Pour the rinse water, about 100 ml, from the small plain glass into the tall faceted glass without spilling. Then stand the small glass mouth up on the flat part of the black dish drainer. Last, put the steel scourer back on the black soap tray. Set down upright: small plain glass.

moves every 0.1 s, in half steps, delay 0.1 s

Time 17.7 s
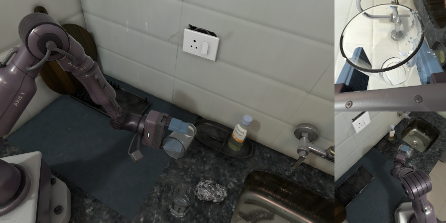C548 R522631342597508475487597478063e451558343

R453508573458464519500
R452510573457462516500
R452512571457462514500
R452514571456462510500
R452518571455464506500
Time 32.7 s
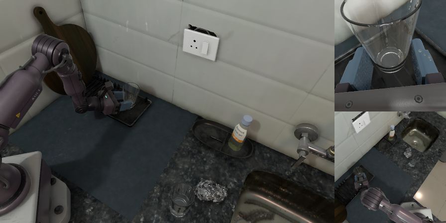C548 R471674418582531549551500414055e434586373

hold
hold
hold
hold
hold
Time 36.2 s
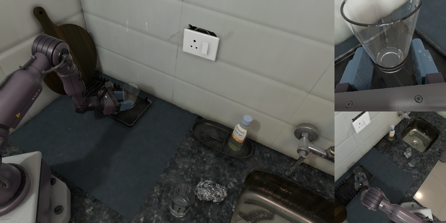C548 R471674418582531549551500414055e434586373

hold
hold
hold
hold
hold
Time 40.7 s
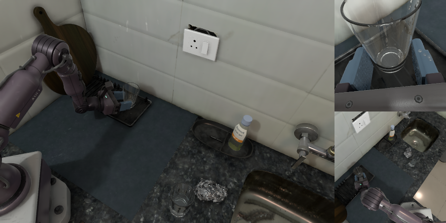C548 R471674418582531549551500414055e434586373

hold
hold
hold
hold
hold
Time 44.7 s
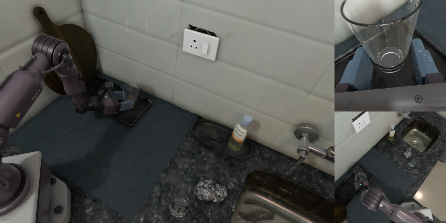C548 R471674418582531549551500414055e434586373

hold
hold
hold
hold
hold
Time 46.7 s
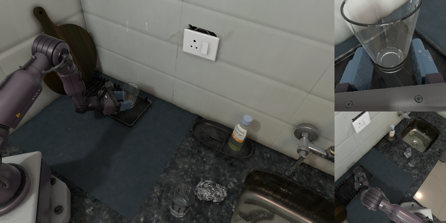C548 R471674418582531549551500414055e434586373

hold
hold
hold
hold
hold
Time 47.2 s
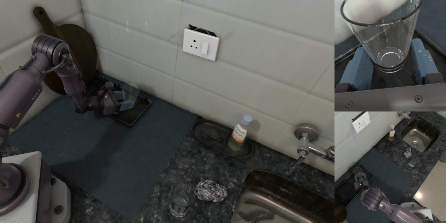C548 R471674418582531549551500414055e434586373

hold
hold
hold
hold
hold
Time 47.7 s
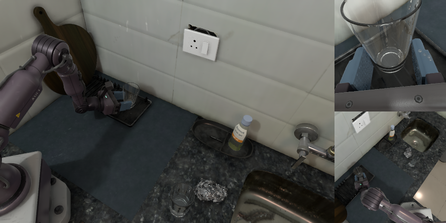C548 R471674418582531549551500414055e434586373

hold
hold
hold
hold
hold
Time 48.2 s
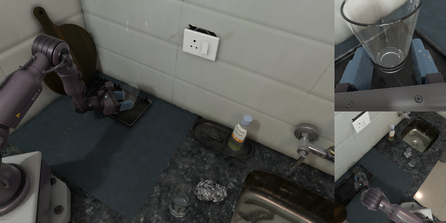C548 R471674418582531549551500414055e434586373

hold
hold
hold
hold
hold
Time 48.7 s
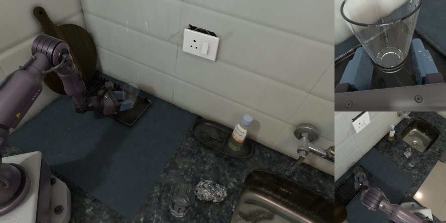C548 R471674418582531549551500414055e434586373

R500490498
R503476497
R515462487
R533456473500502500500
R554462454500506500500
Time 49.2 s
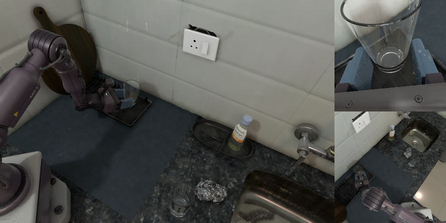C548 R473668415582531549551500414055e435582371

R571472437498512500500
R577484430497520497500
R577494428497526497500
R577500428496530499500
R577502428496532499500
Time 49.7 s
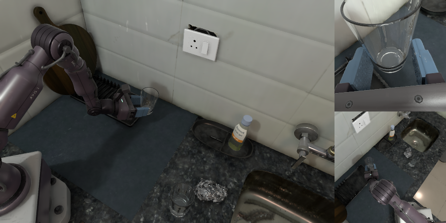C548 R491663400588531536539498408055e442575364

R577504430496534499500
R575504430496534499500
R573504429496532499500
R573504427494532499500
R575504428495530497500
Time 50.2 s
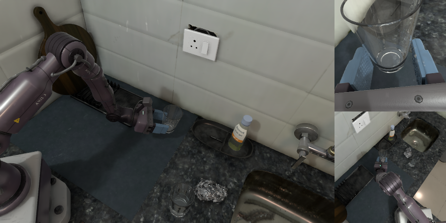C548 R512664380595532506508494401055e451577360

R575506430497528497500
R572512431498522500500
R570520433498516500500e543530473
R561530443498508500500
R547540458
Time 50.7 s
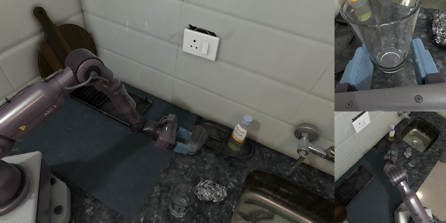C548 R533667360594530482485491402055e461583354

R531542475
R516542485
R506530493
R502518499
R500508500
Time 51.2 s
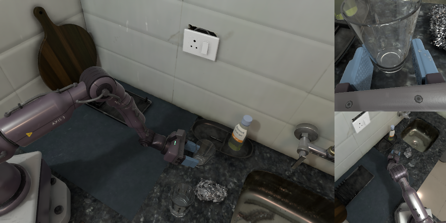C548 R540677353594530482484490402055e467594352

hold
R500502500500500500506
hold
hold
hold
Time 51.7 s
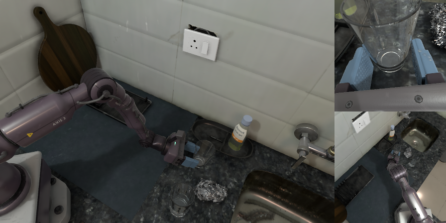C548 R541678353594530482484490402055e467595352

hold
hold
hold
R500500500500500502540
hold
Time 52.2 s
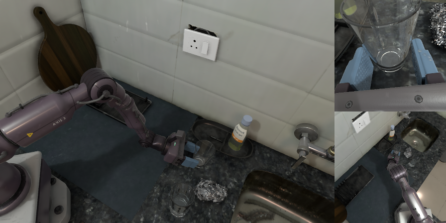C548 R540678353594530482484490402055e467595352

R500500500
hold
hold
hold
hold
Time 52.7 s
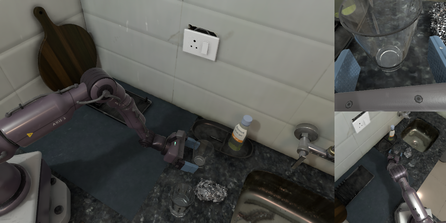C548 R540679353593530481484490402094e467595352

hold
hold
hold
hold
hold
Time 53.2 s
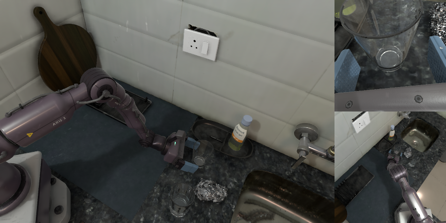C548 R540679353593530482484490402094e467595352

hold
hold
hold
hold
hold
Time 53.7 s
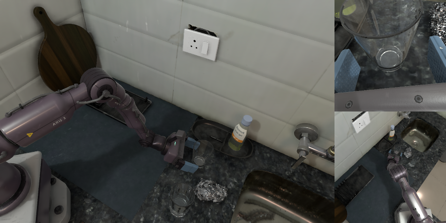C548 R540679353593530482484490402094e467595352

hold
hold
hold
hold
hold
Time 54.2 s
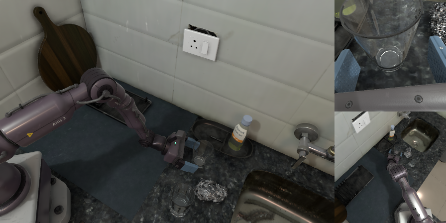C548 R540679353593530482484490402094e467595352

hold
hold
hold
hold
hold
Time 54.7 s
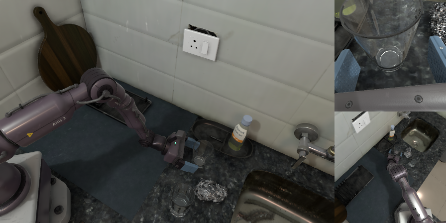C548 R540679353593530482484490402094e467595352

hold
hold
hold
hold
hold
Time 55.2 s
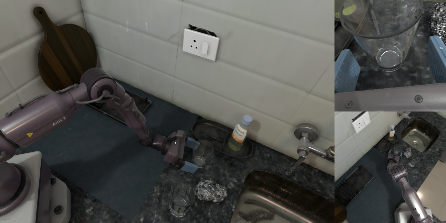C548 R540679353593530482484490402094e467595352

hold
hold
hold
hold
hold
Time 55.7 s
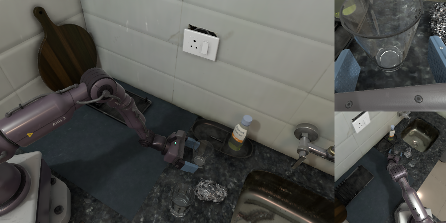C548 R540679353593530482484490402094e467595352

hold
hold
hold
hold
hold
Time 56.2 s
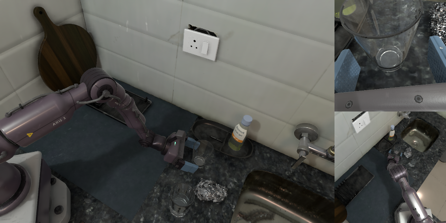C548 R540679353593530482484490402094e467595352

hold
hold
hold
hold
hold
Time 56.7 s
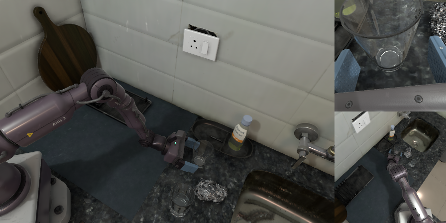C548 R540679353593530482484490402094e467595352

hold
hold
hold
hold
hold
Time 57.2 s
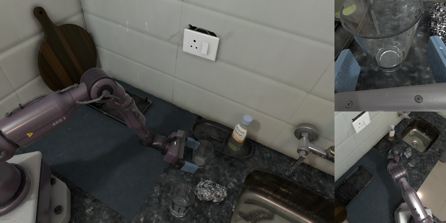C548 R540679353593530482484490402094e467595352

hold
hold
hold
hold
hold
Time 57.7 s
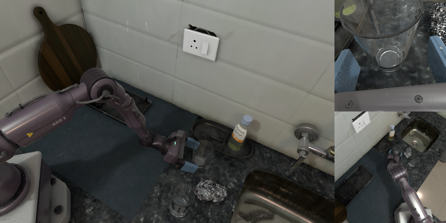C548 R540679353593530482484490402094e467595352

hold
hold
hold
hold
hold
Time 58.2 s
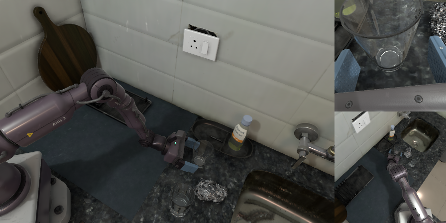C548 R540679353593530482484490402094e467595352

hold
hold
hold
hold
hold
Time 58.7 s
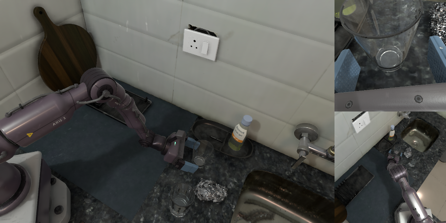C548 R540679353593530482484490402094e467595352

hold
hold
hold
hold
hold
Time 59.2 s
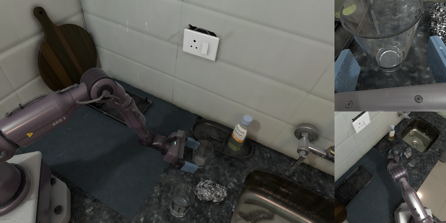C548 R540679353593530482484490402094e467595352

R504496501502500499500
R508492500505500497500
R517486498510500494500
R523484497514500493493
R523486499511500497500
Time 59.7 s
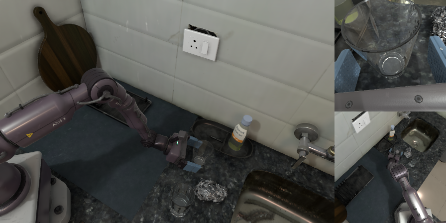C548 R543676353594528483484496401094e468594351

R519490498504500499494
R515494497
R509498498
hold
hold
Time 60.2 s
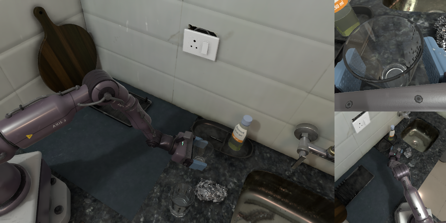C548 R547674353595528484483500401081e469594349

R500500502500500498493
hold
R500500500500500500493
hold
R500500500500500500493
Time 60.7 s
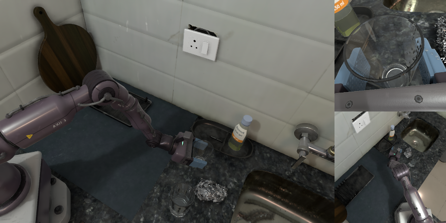C548 R547674353595527484483500401067e469594349

hold
hold
hold
R500486502500500500493
R492468506500500500504
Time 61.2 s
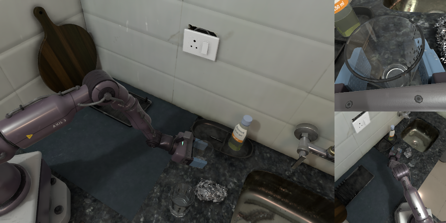C548 R547674353595527484483500401065e469594349

R474450523500498500500
R453440542500496500500
R432450562500488500500
R418466575500478500500
R413480580500470500500
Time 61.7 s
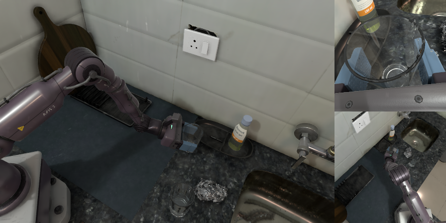C548 R535661364596528491491500400065e462581352

R415488580500464500500
R414492582500462498500e470480515
R412494582500462498500
R412496582500460500500
R412496582500460500500
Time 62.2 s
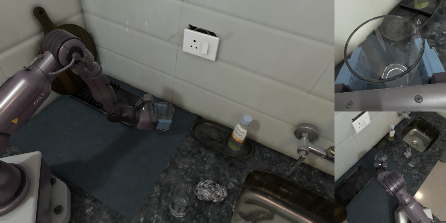C548 R511658386593527524525500403065e451574357

R410496581500462500500
R411498579500466500500
R409504579500474500500
R412510575500482500500
R424522566
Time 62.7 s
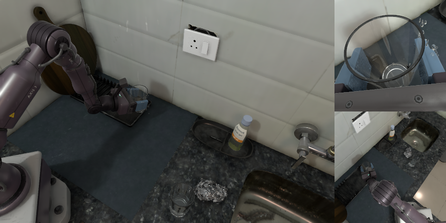C548 R486659408582527551553500415065e441572363

R440536551
R459542535
R477542519
R490534508
R497522503
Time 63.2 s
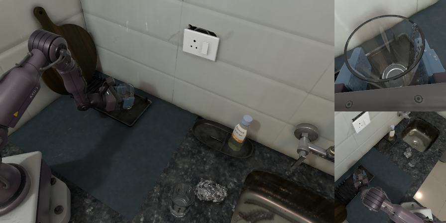C548 R473669419581528552555500416065e435582371

R500510500
hold
hold
hold
R500502500
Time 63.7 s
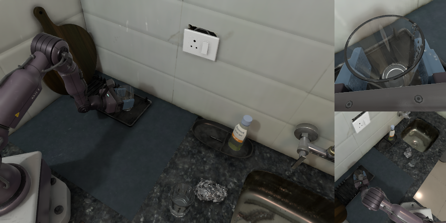C548 R473671419581528553555500416065e435585372

hold
R500502500
R500502500
R500502500
R500502500
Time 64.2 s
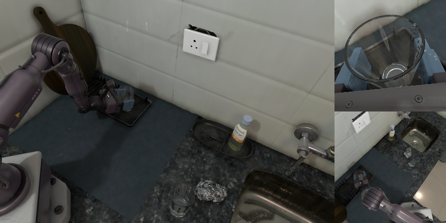C548 R473671419581528552555500416065e435586373

hold
hold
hold
R500502500
hold
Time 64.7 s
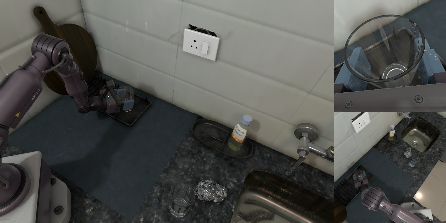C548 R473672419581527553555500416065e435586373

hold
R500500500500500500510
R500500500500500500505
hold
hold
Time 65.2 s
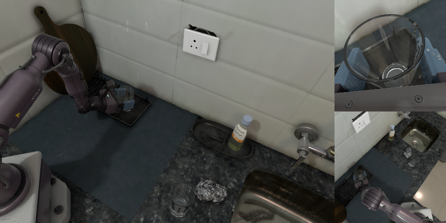C548 R473672419581527553555500416070e435586373

hold
hold
R500500500500500500525
hold
hold
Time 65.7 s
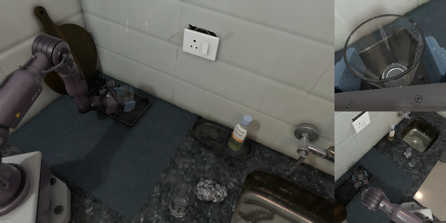C548 R473672419581527553555500416093e435586373

hold
R495496497
R485490492500498500500
R473474483
R460454470
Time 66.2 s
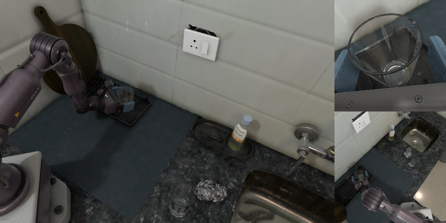C548 R471670418580528553555500417094e434585373

R465434459
R486416449
R519418439500504500500
R554436431498506501500
R579456427497510505500
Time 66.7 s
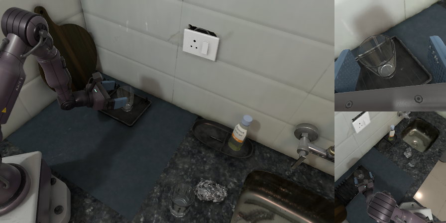C548 R468651404581528552554500416094e431566363

R591474423493514513500
R591488423489518518500
R591496423488522524500
R591502423487522530500
R589504423486522532500
